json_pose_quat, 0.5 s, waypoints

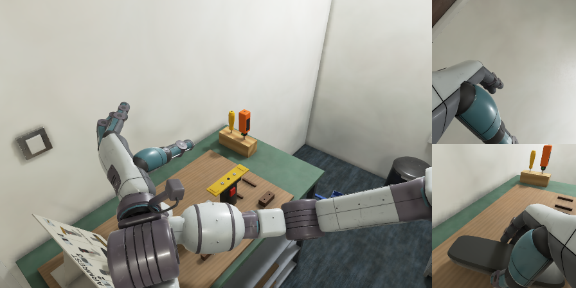R 906 -58 85, 50 -1 -87, -1 -100 0, 60, tips 21 17 153, 30 96 155, 6 99 154. L 702 68 635, 14 -98 -11, -93 -9 -35, 119, tips 21 13 152, 30 -130 154, 6 -130 154. Camera 367 444 968, 37 -70 -61, -89 -45 -3
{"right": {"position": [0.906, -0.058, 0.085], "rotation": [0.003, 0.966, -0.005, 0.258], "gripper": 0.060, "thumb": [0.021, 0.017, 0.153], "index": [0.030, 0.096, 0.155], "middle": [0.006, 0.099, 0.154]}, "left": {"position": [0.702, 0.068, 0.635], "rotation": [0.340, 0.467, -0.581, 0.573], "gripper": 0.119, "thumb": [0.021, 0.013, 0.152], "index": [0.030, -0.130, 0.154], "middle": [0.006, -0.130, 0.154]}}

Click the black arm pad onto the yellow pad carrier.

{"right": {"position": [0.877, -0.131, 0.203], "rotation": [-0.057, 0.943, 0.209, 0.253], "gripper": 0.045, "thumb": [0.024, 0.051, 0.146], "index": [0.030, 0.074, 0.151], "middle": [0.006, 0.086, 0.152]}, "left": {"position": [0.701, 0.066, 0.635], "rotation": [0.339, 0.467, -0.582, 0.573]}}
